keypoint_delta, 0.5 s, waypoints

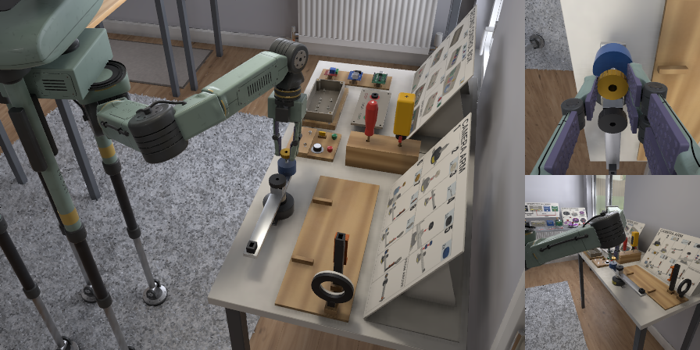R 16 843 1057, -5 99 -14, 95 0 -31, 28. Base. Camera 975, -3 66 75, 100 5 0

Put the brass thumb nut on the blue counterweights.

R502505501507499496487500502 B500500500
